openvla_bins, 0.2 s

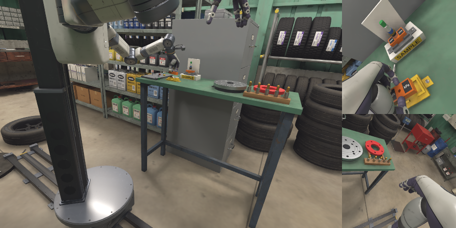R 186 -318 598, -5 93 38, 97 -4 23, 96, tips 15 -12 123, 21 106 124, 4 106 125, -13 107 122, -28 104 102. L 15 -298 1250, -19 94 29, -51 16 -85, 16, tips 17 -23 107, 18 -64 109, 6 -45 62, -10 -43 56, -22 -42 50. Base. Camera 1129, 5 -93 -38

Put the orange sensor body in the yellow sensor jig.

128 128 128 128 128 128 255 128 128 128 128 128 128 128 128 128 128 128 128 128 128 128 127 135 130 128 128 128 2 128 128 128 128 128 128 128 128 128 128 128 128 128 128 128 128 128 128
